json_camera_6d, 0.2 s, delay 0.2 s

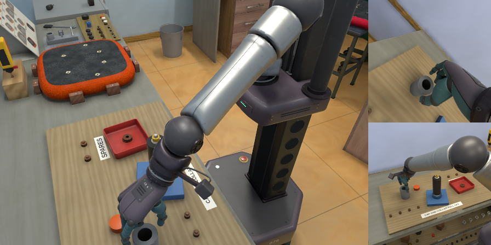R -86 234 650, -1 77 64, -80 37 -47, 46, tips 15 5 124, 15 89 126, 6 44 74, -10 40 66, -22 39 59. Camera 1478, 0 -76 -65
{"arm": {"position": [-0.086, 0.234, 0.650], "rotation": [0.597, 0.518, -0.612, -0.802, 0.373, -0.467], "gripper": 0.046, "thumb": [0.015, 0.005, 0.124], "index": [0.015, 0.089, 0.126], "middle": [0.006, 0.044, 0.074], "ring": [-0.010, 0.040, 0.066], "little": [-0.022, 0.039, 0.059]}}

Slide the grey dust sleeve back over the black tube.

{"arm": {"position": [-0.085, 0.248, 0.662], "rotation": [0.598, 0.518, -0.612, -0.801, 0.373, -0.468], "gripper": 0.036, "thumb": [0.015, 0.013, 0.124], "index": [0.015, 0.082, 0.126], "middle": [0.006, 0.044, 0.075], "ring": [-0.010, 0.040, 0.065], "little": [-0.021, 0.039, 0.059]}}
